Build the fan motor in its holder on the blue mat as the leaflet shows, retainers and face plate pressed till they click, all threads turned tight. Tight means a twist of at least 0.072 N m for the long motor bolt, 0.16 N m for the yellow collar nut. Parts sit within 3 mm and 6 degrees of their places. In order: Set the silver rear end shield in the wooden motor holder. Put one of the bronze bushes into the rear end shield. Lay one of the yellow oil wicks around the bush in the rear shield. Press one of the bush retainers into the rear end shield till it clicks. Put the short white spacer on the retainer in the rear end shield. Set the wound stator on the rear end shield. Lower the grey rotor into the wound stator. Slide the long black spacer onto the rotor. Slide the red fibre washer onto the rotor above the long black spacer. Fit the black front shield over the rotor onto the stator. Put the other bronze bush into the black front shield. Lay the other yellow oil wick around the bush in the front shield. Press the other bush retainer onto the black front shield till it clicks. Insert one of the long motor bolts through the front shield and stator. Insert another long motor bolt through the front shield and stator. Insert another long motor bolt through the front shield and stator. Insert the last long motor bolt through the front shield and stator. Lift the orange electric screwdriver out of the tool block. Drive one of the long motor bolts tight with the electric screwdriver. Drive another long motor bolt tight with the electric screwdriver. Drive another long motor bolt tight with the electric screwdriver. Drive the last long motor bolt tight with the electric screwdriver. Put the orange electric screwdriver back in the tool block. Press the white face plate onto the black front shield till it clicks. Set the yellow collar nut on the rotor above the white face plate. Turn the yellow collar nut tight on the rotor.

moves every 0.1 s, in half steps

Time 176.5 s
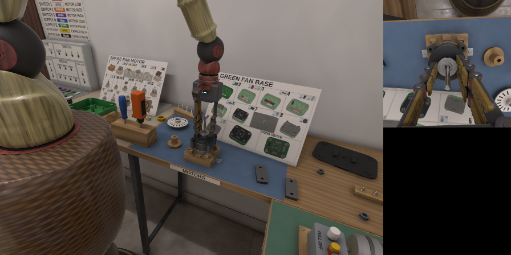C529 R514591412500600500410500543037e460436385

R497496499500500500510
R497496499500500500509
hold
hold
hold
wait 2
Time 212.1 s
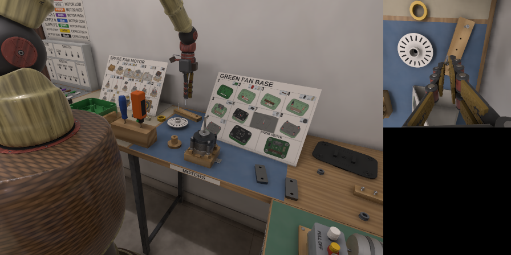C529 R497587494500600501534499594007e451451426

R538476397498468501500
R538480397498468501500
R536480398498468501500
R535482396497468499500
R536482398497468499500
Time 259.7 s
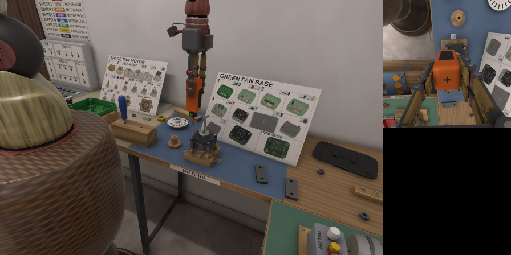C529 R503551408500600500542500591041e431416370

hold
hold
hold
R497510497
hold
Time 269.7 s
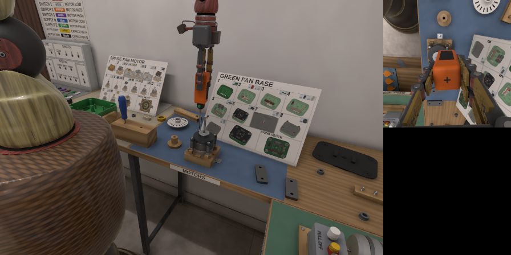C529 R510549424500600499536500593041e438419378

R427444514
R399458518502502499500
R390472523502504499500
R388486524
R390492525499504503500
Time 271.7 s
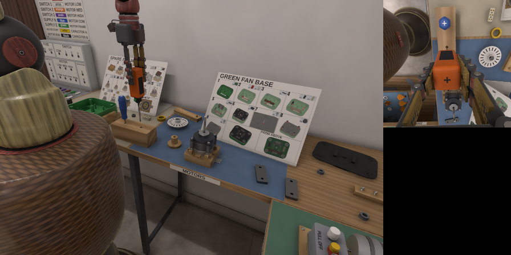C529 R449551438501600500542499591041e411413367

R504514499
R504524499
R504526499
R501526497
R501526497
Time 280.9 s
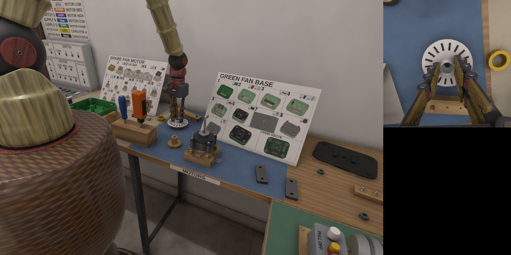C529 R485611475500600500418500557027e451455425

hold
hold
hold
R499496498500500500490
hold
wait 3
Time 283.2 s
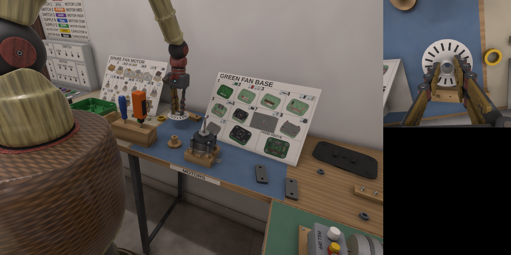C529 R486599473500600501417500556026e448445417

R538418418498494501500
R542426410498494501500
R544430410497494499500
R544430410497492499500
R542430409498492501500
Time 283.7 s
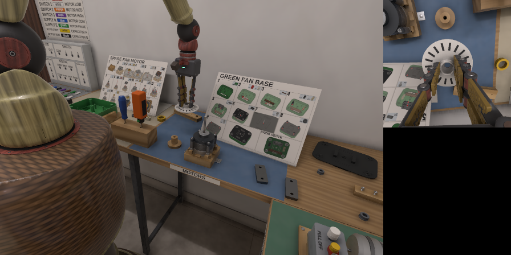C529 R498578450500600501414500551026e447431398

R541432407498494501500
R543434406497494499500
R545436407497494499500
R543440406498494501500
R540460411498494501500
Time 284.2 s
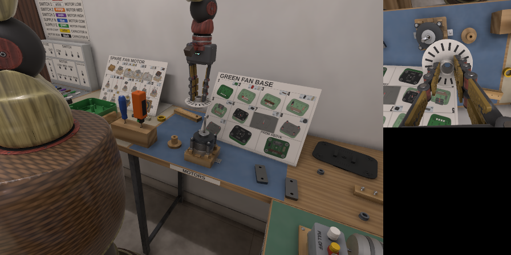C529 R509562426500600501411499546026e444423382

R535482421
R524508446496496499500
R512524471
R503522491497498499500
hold
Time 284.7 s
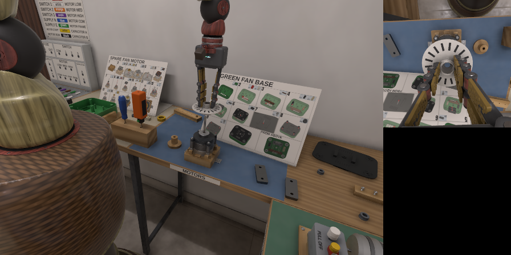C529 R515564414499600500410500543026e447424379

hold
hold
hold
hold
hold
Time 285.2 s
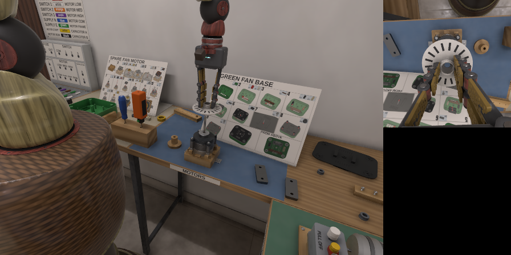C529 R515564414500600500410500543026e447423378

hold
R496496499
hold
hold
hold
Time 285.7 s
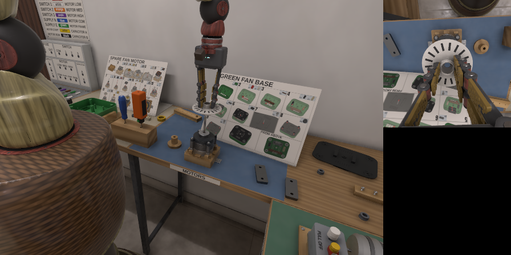C529 R515564414500600500410500543026e447423379

R492512490
R487524481
R488530483
R496522493
R497516499
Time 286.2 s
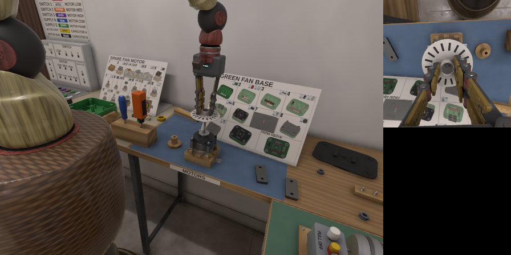C529 R514570412500600500410500544026e449425379

R498510501
R497508499
R497506499
R497504499
hold
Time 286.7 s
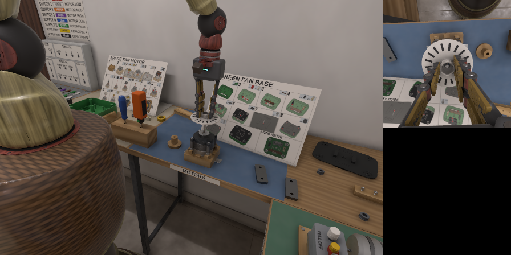C529 R514573412500600500410500543026e450426380

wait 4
R497494497
hold
hold
hold
R496510499
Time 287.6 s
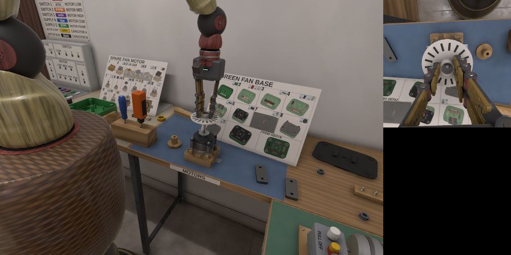C529 R514573412500600500410500543026e450426379

R496522499
R497530499
R500528500
R497528499
R495526497
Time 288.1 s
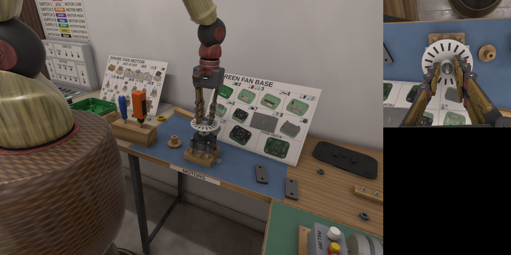C529 R514579412500600500410500543026e454430382

R495518497
R497510499
hold
hold
hold
R497498499
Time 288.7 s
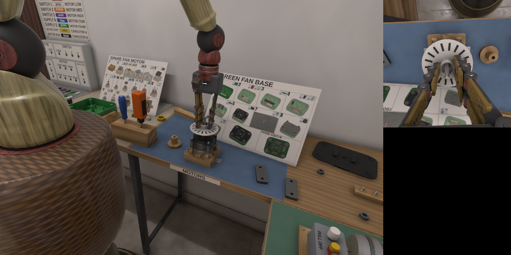C529 R514583412500600500410500543026e456431383

R497502499
R497506499
R497508499
R497508499
R497506499
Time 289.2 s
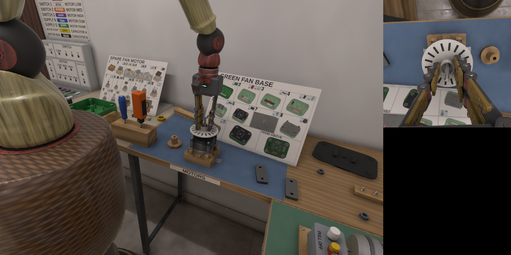C529 R514586412500600500410500543026e457432383

R497506499
R497506499
R497508499
R497510499
R497514499
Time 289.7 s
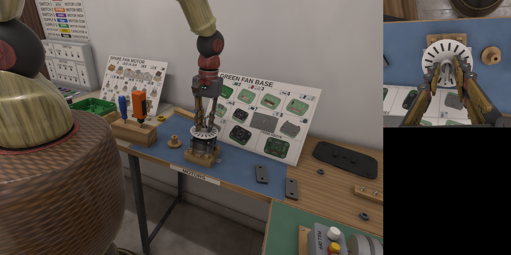C529 R514587412500600500410500543026e458433384

R497520499
R497522499
R495522497
hold
hold
R497522497500500500515
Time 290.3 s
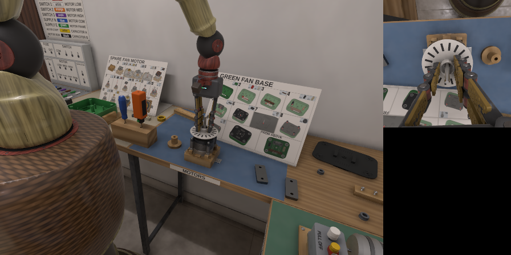C529 R514587412500600500410500543026e459434384

R497520497
hold
hold
hold
hold
hold
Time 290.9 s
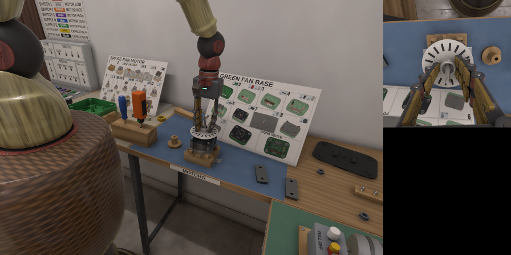C529 R514587412500600500410500543041e459434384

hold
hold
R495492497
R495464497
R497424499
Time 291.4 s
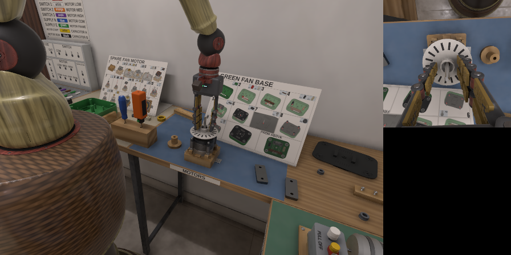C529 R514584412500600500410500543041e457433383

R494396500502502499519
R482396514500514500500
R469418535500528500500
R459460562498536501500
R450500578499538503500
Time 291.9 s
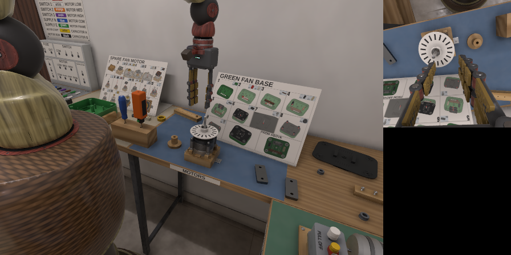C529 R508566421501600500420501560049e444423380

R445528583501540502500
R446538581502540499500
R445542575502540499500
R445542575503540501500
R447544576503540501500
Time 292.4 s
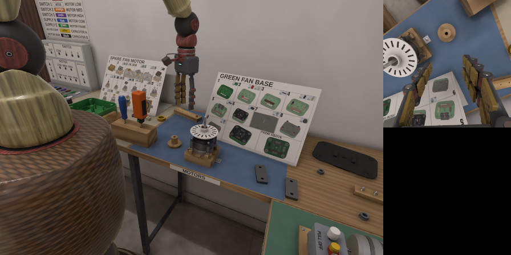C529 R494576441500600500445501584060e444427392

R447544576503540501500
R447546576503540501500
R448544578502540499500
R445544577502540499500
R445544577503540501500
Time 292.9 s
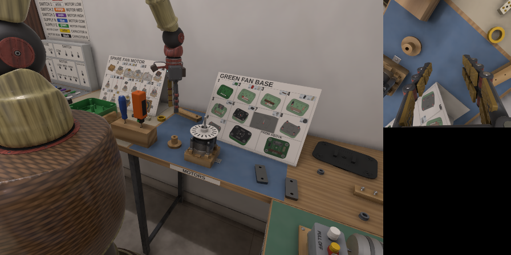C529 R481588461501600499478501597060e443435407

R447546576503540501500
R449546576503540501500
R449546576502540499500
R449544576502538499500
R452540571503536501500
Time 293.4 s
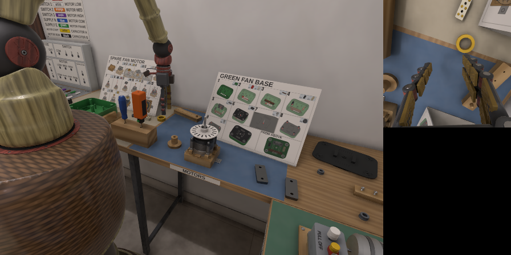C529 R468600481501600499512501599060e440446423

R457534562503532501500
R469526548503526501500
R478518535502518499500
R489508516
R495502504503504501500
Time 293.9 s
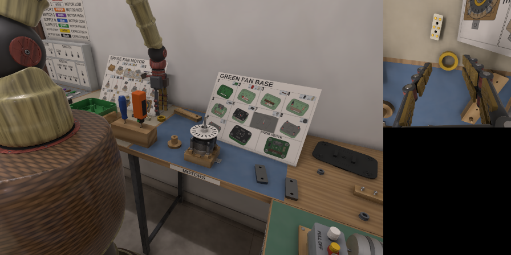C529 R462606490500600499528501596060e437453431

hold
hold
hold
hold
hold
R504498499
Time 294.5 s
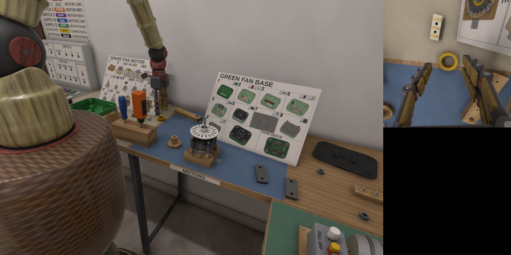C529 R462606490500600500529500596060e437453431

hold
hold
hold
R501516497
R502534499
R501544497
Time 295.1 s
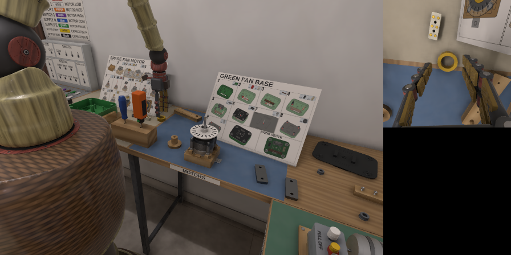C529 R463610490500600500529500596060e438456433

R499536498
R499522498
R499510498
hold
hold
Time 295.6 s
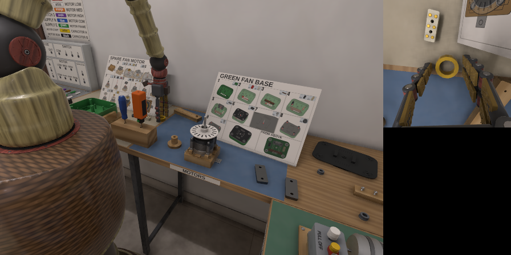C529 R463616491500600500529500596060e439460435

R501496497500500500476
hold
hold
hold
hold
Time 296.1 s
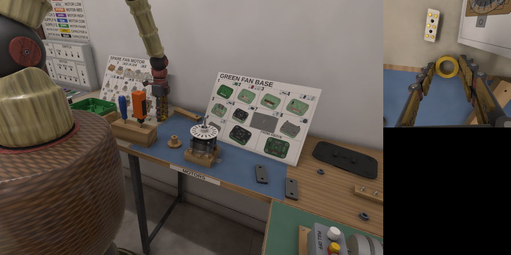C529 R463616491500600500529500596044e439460435

hold
hold
hold
hold
R499498498502500499490
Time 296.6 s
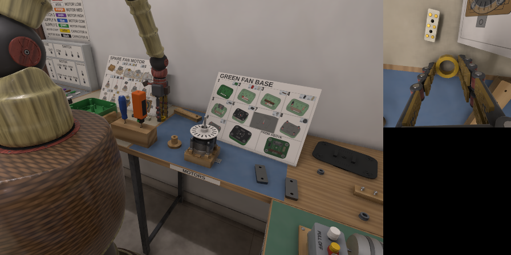C529 R463616491500600500529500596043e439460435

hold
hold
hold
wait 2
R501498497500500500500
hold
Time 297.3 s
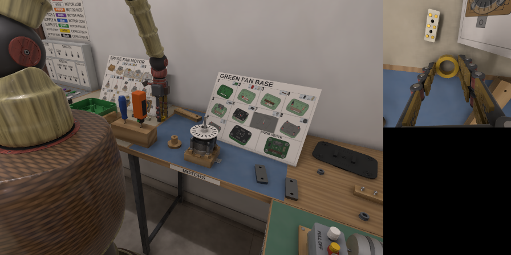C529 R463616491500600500529500596043e439460435

hold
R499474498
R502448493500496500500
R514424479500484500500
R526424456500470500500
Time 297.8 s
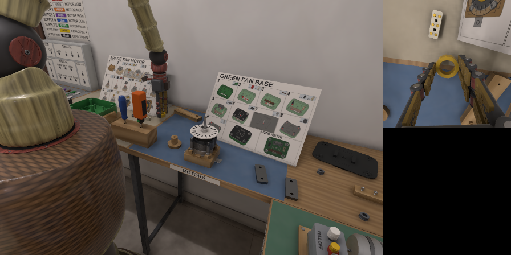C529 R463610490500600500527500596043e438453431

R539430439500462500500
R546442428498460501500
R550450422498462501500
R550456422498462501500
R550458421497460499500
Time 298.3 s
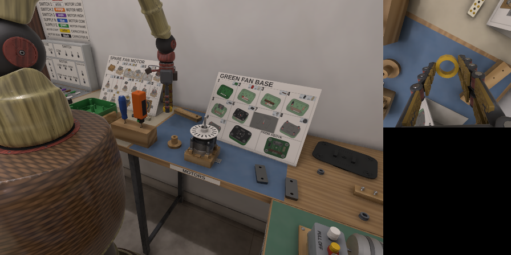C529 R475593472500600501491499600043e441441416

R550460421497460499500
R552460420499460498500
R552458420500462500500
R551458418498462501500
R551460418497462499500
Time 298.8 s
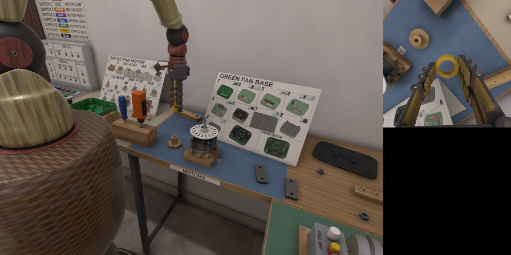C529 R488583452499600501458499591043e444432401

R552460420497460499500
R550460421497460499500
R550460421497460499500
R550460421499462498500
R552460420499462498500
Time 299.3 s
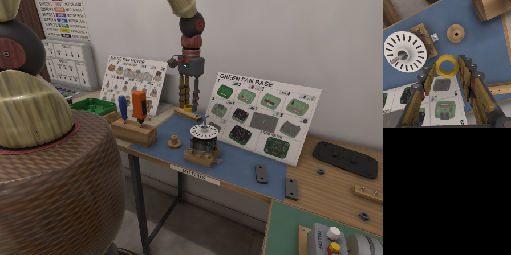C529 R499575434500600501432499573043e445427388

R552462420497462499500
R547470424497464499500
R541478432497468499500
R531492448497474499500
R522504465497482499500
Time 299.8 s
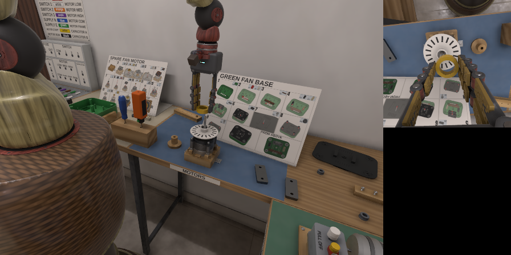C529 R512568414500600501412499547043e447424379

R511508484499490498500
hold
R497496499
hold
hold
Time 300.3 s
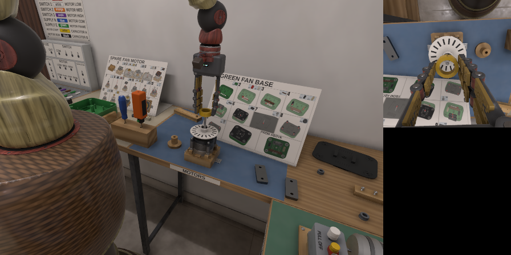C529 R514569412500600500410500543043e448425378

hold
hold
R496496499
hold
hold
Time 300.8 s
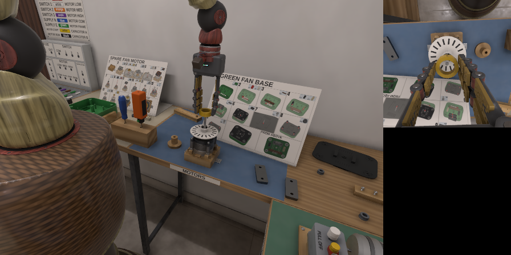C529 R514569412500600500410500543043e448425378

hold
hold
R499512498
R500528500
R498542501
R498544501500500500500
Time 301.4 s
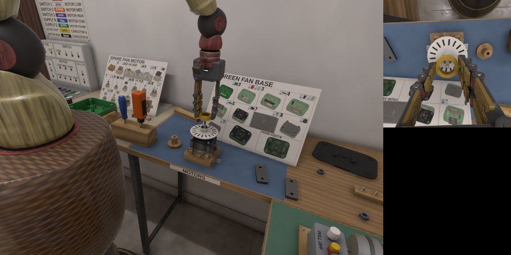C529 R514574412500600500410500543043e451427380

R497538499
R497526497
R495512497
hold
hold
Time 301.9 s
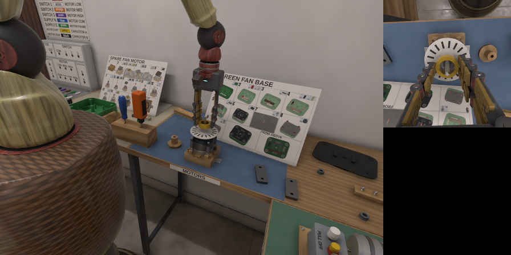C529 R514581412500600500410500543043e455430382

hold
hold
R499500498
R497504499
R497508499
R497508499
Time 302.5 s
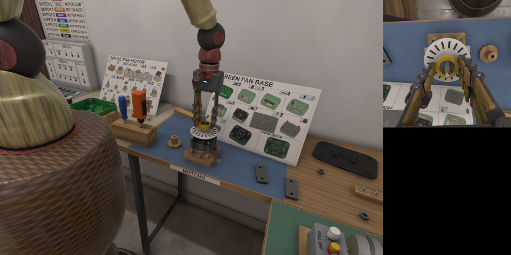C529 R514582412500600500410500543043e455431382

R497508499
R497496499
hold
hold
hold
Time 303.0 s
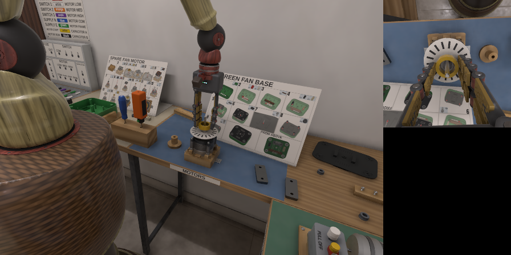C529 R514583412500600500410500543043e456431382

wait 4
R497494499
R497498499
R497502499
R497508499
R497496499
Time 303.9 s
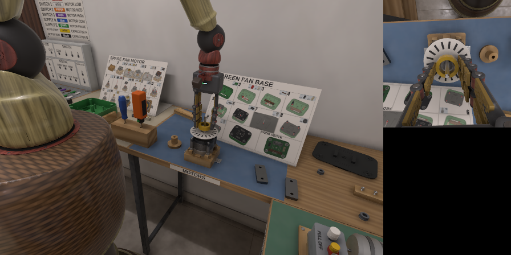C529 R514584412500600500410500543043e456432383

hold
hold
hold
hold
hold
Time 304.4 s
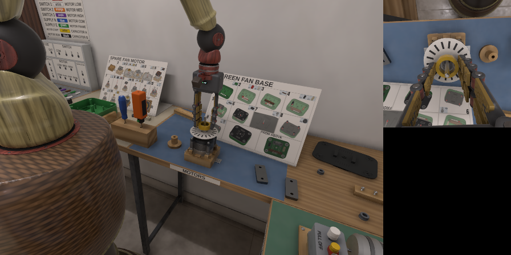C529 R514583412500600500410500543043e456431382

R497498499
R497496499
hold
R497498499
R497504499
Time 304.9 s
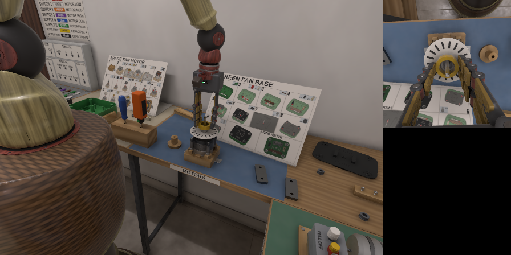C529 R514583412500600500410500543043e456431382

R497506499
R497496499
hold
hold
hold
